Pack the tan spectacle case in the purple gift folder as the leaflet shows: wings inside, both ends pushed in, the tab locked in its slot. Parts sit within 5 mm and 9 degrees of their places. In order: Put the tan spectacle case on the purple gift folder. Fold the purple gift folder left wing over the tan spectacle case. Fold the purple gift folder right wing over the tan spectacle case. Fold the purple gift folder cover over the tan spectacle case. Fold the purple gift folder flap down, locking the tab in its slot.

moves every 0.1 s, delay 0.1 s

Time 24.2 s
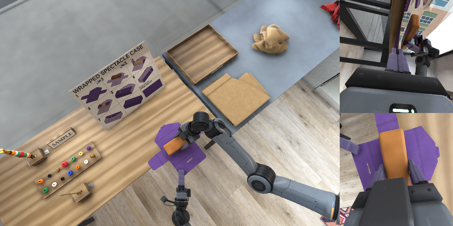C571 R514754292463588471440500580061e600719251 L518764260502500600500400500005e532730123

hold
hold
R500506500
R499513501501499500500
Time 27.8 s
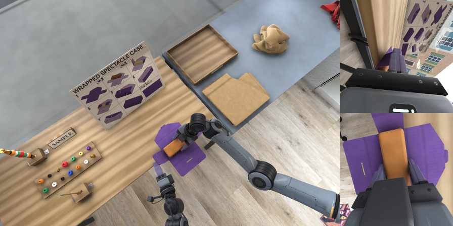C571 R514762292464588471437500578061e602721253 L487748271465532588488405530000e526718135

L519491527495517500500e497478525
L517498527495516502500
L515504522494515505500
L512508515494513507500
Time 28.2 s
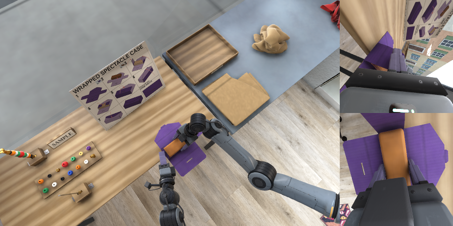C571 R514762293464588471437500578061e601721253 L494747282486539591500408539000e527710147

L509510509495511507500
L506510506495510507500
L503511503495509507500
L502510501497506506500
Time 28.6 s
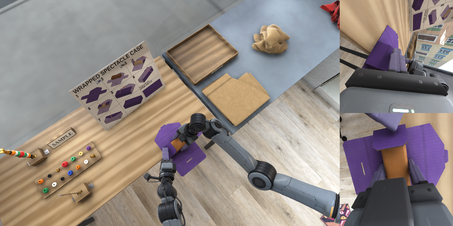C571 R514762293464588471437500578061e601721253 L497750285496544590517412544000e528705154

L500509499498503504500
L498508498
L499505498
hold
